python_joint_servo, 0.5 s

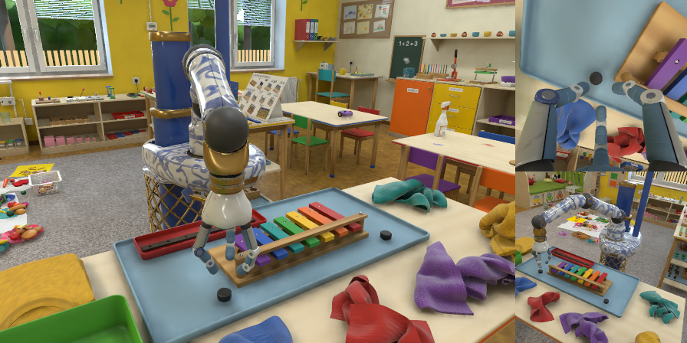R joints 38 60 13 51 -12 70 -103, 588 -330 83, -1 0 -100, 23 97 0, 40, tips 0 -28 147, 24 14 146, -25 14 146. Torso joints 464. Base. Camera 1041 -670 466, -70 63 -34, 67 74 1
arm.servo_j([0.656, 1.054, 0.232, 0.894, -0.218, 1.221, -1.796])
arm.gripper.move(0.040)
arm.move_thumb(0.000, -0.028, 0.147)
arm.move_index(0.024, 0.014, 0.146)
arm.move_middle(-0.025, 0.014, 0.146)
torso.move(0.464)
base.move(0.000, 0.000, 0.000)

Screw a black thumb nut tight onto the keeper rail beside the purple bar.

arm.servo_j([0.683, 1.127, 0.270, 0.870, -0.271, 1.173, -2.056])
